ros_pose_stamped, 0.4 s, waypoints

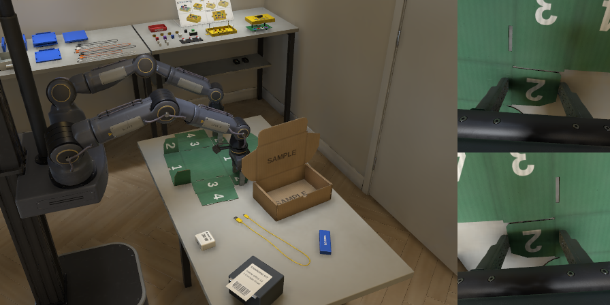R 665 -173 16, 0 4 -100, 2 100 4, 76. L 670 131 15, 0 -4 -100, 1 100 -4, 76. Base. Camera 193 -1553 1085, 25 80 -55, 95 -31 -2
right_pose: {position: {x: 0.6646, y: -0.1729, z: 0.0161}, orientation: {x: -0.011, y: -1.000, z: -0.022, w: 0.001}}
right_gripper: {position: 0.0760}
left_pose: {position: {x: 0.6703, y: 0.1310, z: 0.0155}, orientation: {x: -0.007, y: -1.000, z: 0.021, w: 0.002}}
left_gripper: {position: 0.0760}
base: {forward: 0.0000, left: 0.0000, turn_left: 0.000}

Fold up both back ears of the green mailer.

right_pose: {position: {x: 0.6644, y: -0.1657, z: 0.0332}, orientation: {x: -0.010, y: -1.000, z: -0.029, w: 0.001}}
right_gripper: {position: 0.0746}
left_pose: {position: {x: 0.6699, y: 0.1234, z: 0.0330}, orientation: {x: -0.007, y: -1.000, z: 0.028, w: 0.001}}
left_gripper: {position: 0.0747}
base: {forward: 0.0001, left: -0.0001, turn_left: 0.000}
